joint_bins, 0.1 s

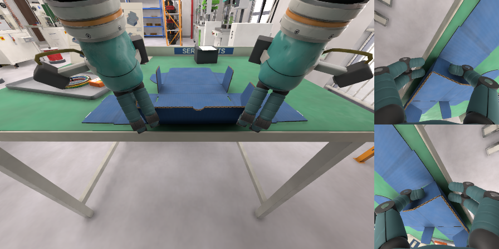R joints 85 59 -79 128 62 -81 -60, 413 -135 45, 29 0 -96, -84 48 -25, 42, tips 0 -30 130, 12 29 131, -12 29 131. L joints 95 53 -89 127 63 -77 -50, 408 95 47, 29 -1 -96, 83 50 25, 42, tips 0 30 130, 12 -29 131, -12 -29 131. Torso joints 460. Base. Head 0 40. Camera 192 0 196, 77 0 -64, 0 -100 0

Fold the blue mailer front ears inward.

130 126 127 127 128 129 120 68 128 127 128 128 128 128 128 128 128 130 126 127 126 129 128 119 68 128 128 128 128 128 128 128 128 128 128 128 128 128 128 128
